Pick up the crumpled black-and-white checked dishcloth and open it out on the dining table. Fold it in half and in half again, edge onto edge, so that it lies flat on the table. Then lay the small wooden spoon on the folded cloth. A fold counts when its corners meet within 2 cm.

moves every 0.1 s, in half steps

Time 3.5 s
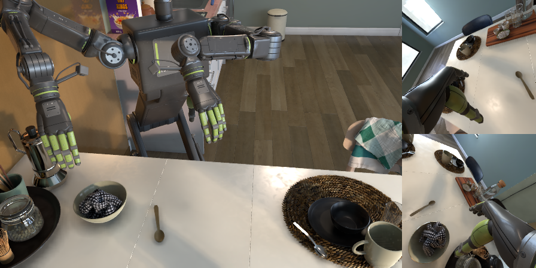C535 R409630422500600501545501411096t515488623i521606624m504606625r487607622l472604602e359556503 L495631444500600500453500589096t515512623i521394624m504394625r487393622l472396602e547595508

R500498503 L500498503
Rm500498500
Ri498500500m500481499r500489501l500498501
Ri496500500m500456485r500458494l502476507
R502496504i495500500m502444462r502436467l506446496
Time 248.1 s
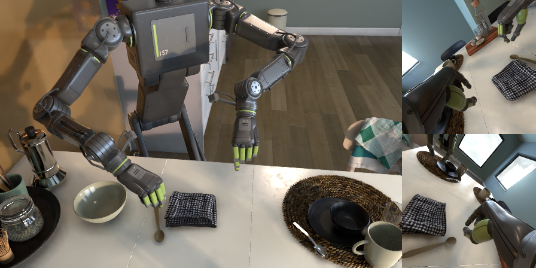C535 R464673412520597491589478461000t516539622i517554623m506543573r490540565l478539559e376632476 L520662440494599484510516598012t515472625i515433626m506457574r490459566l479461560e573609530

R524532509500484497500t502515495i503485494m500500497r500500497l501500497 L431552442499498504500
R524532509498484499500t502519492i503482491l501500497 L432552444499498504500
R524532509498484499500t499494502i498506502m500500502r500500502l500499501 L432552444499498504500
R524532509498484499500t499492503i498509503r500500502 L434554445500498503500
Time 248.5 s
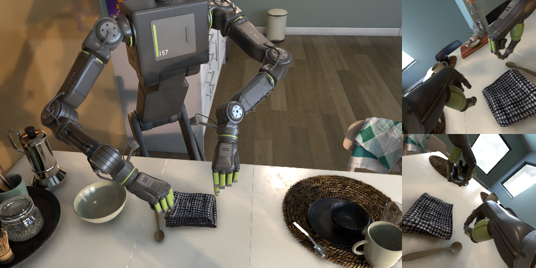C535 R469680414523597493593476472000t516542622i519552623m506543571r490540563l479539556e382636475 L504674427491598485508516598012t515472625i515433626m506457575r490459566l479461560e557617518

R521538509500488500500l500499502 L443552453500498503500
R515544510500492500500i499505501r500500502l500500502 L456552466
R511544512 L474548481
R508538512i499500500 L488542493
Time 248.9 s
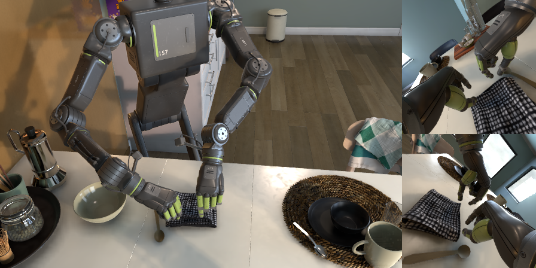C535 R472690416524597495594475478003t515534625i517560625m506544574r490540566l478539560e387640476 L494686418490598486507515599012t515472625i515433626m506457575r490459566l479461560e541622512

R505528509 L497530497
R503520505 L500520500
R500514503 L503516500
R500510503 L501514498
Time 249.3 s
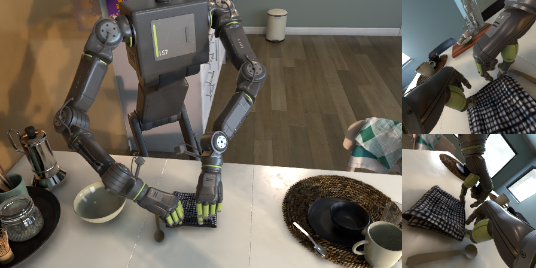C535 R473695417524597494594476478003t515534625i516560626m506544574r490540566l478539560e389642477 L494692417490598485507516598012t515472625i515433626m506457575r490459566l479461560e537625512

R500504503 L500508500
hold
hold
Rt500501500
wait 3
R502500504
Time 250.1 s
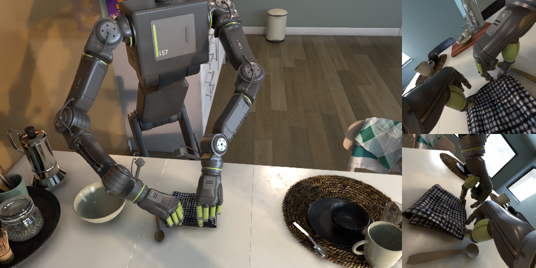C535 R473696417524597494594476478002t515535625i516560626m506544574r490540566l478539560e389643477 L494693417490598485507516598012t515472625i515433626m506457575r490459566l479461560e536625512

R502506504
R502510504t500499500
R502508504
R500496503
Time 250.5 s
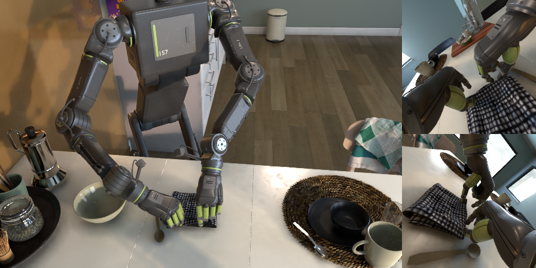C535 R473698417524597494594475478001t515536624i516560626m506544574r490540566l478539560e389643477 L494693417490598485507516598012t515472625i515433626m506457575r490459566l479461560e536625512

Rt500498500
hold
Rt500498500
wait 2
R500500503 L500498503
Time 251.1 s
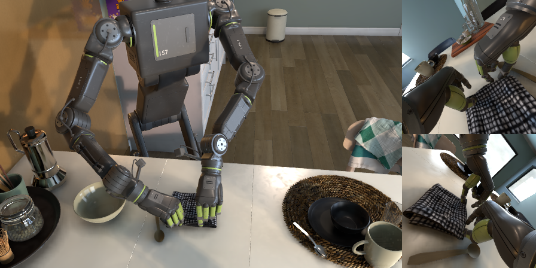C535 R473697417524597494594476478003t515534624i516560626m506544574r490540566l478539560e389643477 L494693417490598485507516598012t515472625i515433626m506457575r490459566l479461560e536625512

L502500501
R500500503t501499501 L504500501
L507500501
L510498501
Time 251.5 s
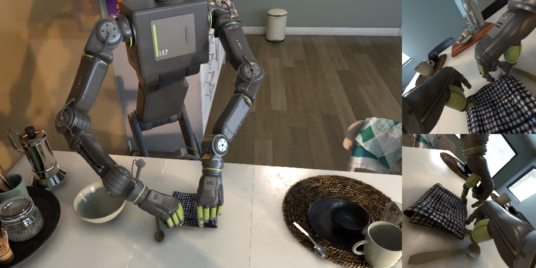C535 R473697417524597494594475478002t515535624i516560626m506544574r490540566l478539560e389643478 L494694417490598485507516598012t515472625i515433626m506457575r490459566l479461560e536625512

L510498501t500501499
L509498502
L509498502
R502500501500498500500 L509496502
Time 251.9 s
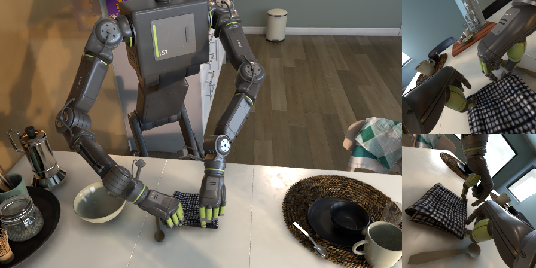C535 R473697417524597494594476478002t515535624i516560626m506544574r490540566l478539560e389643478 L496694416490598485507516598013t515473624i515433626m506457575r490459566l479461560e536625512

L507496501
Rt500498500 L504498501
R500498503
hold
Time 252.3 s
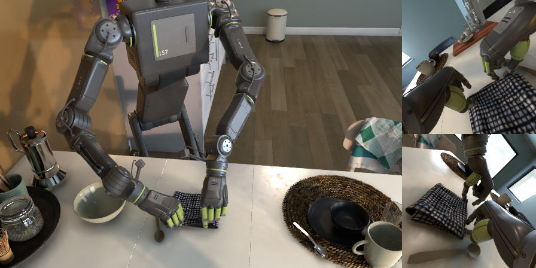C535 R473698417524597495595476479002t515535624i516560626m506544574r490540566l478539560e390643477 L497694416490598485507516598013t515473624i515433626m506457575r490459566l479461560e537625512

Lt499499501
Rt500497501
R502500504 L500500503
R501502506 L502502504
L503502503
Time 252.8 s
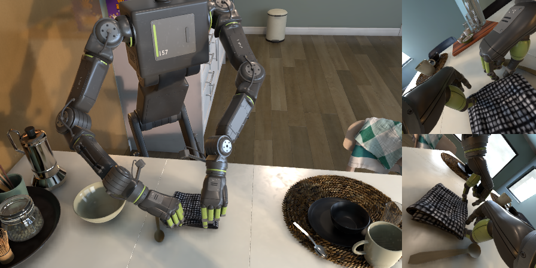C535 R473698417524597495595475479002t515535624i516560626m506544574r490540566l478539560e390643477 L497694416490598485507516598012t515472625i515433626m506457575r490459566l479461560e536625512

L507500501
L508498499
L510498501
L510498501
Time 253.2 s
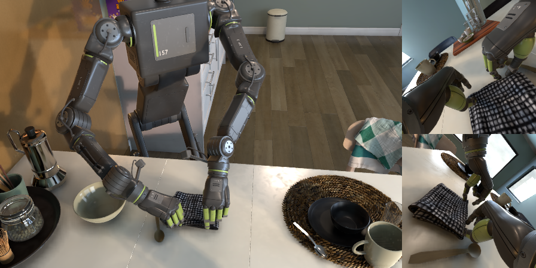C535 R473698417524597495595475479002t515535624i516560626m506544574r490540566l478539560e389643477 L499695416490598485507516598012t515472625i515433626m506457575r490459566l479461560e536625512

L510498501
Lt500501499
hold
hold
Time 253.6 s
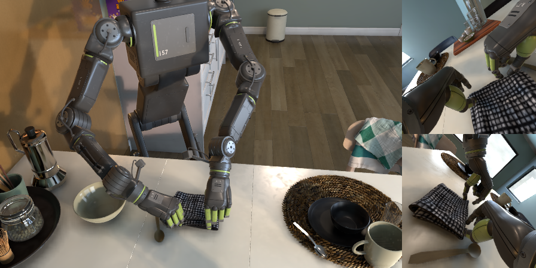C535 R473698417524597495595475479002t515535624i516560626m506544574r490540566l478539560e389643477 L500695415490598485507516598013t515473624i515433626m506457575r490459566l479461560e537624512

hold
R502490501 L500488503
R500478500t500496501 L500478503
R497466500 L505466504
R494456501t500501500 L509456505
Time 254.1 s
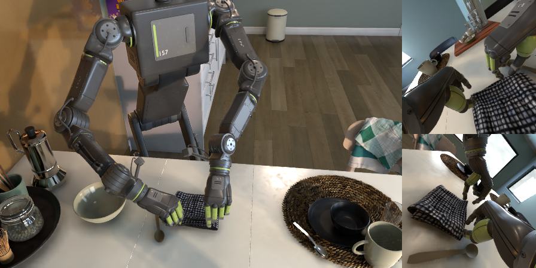C535 R473694417524597495595476479005t515532625i516560626m506544574r490540566l478539560e388642477 L500691415490598485507516598013t515473624i515433626m506457575r490459566l479461560e539623512

R492450501 L518446510t500500501
R487450500499496502500 L525446520
R482462503500490503500 L541452542500502497500
R478476505500484503500 L554460563498502496500
